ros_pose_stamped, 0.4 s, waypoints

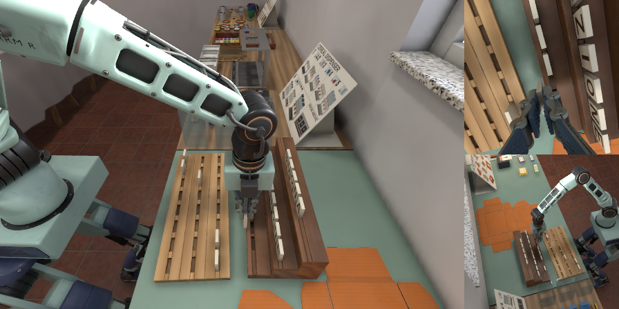R 534 7 101, -1 0 -100, 100 3 -1, 7. Base. Camera 518 -292 580, -3 72 -69, 100 3 -2
pose: {position: {x: 0.5337, y: 0.0070, z: 0.1010}, orientation: {x: -0.698, y: -0.716, z: 0.002, w: 0.005}}
gripper: {position: 0.0066}
base: {forward: 0.0000, left: 0.0000, turn_left: 0.000}

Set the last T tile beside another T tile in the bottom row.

pose: {position: {x: 0.5532, y: 0.0052, z: 0.0827}, orientation: {x: -0.700, y: -0.715, z: -0.002, w: -0.001}}
gripper: {position: 0.0000}
base: {forward: -0.0002, left: 0.0003, turn_left: 0.000}
